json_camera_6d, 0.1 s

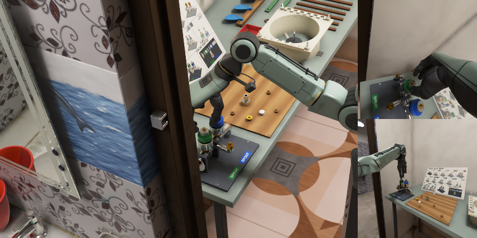R 70 12 1699, 6 73 68, -98 17 -10, 32, tips 19 31 149, 31 82 150, 8 82 150, -13 48 80. Camera 1347, -10 -72 -68
{"arm": {"position": [0.070, 0.012, 1.699], "rotation": [0.193, 0.664, -0.722, -0.979, 0.174, -0.101], "gripper": 0.032, "thumb": [0.019, 0.031, 0.149], "index": [0.031, 0.082, 0.150], "middle": [0.008, 0.082, 0.150], "ring": [-0.013, 0.048, 0.080]}}

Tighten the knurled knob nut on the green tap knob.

{"arm": {"position": [0.072, 0.025, 1.710], "rotation": [0.198, 0.658, -0.727, -0.979, 0.173, -0.109], "gripper": 0.033, "thumb": [0.019, 0.030, 0.149], "index": [0.031, 0.082, 0.150], "middle": [0.008, 0.082, 0.150], "ring": [-0.013, 0.048, 0.080]}}
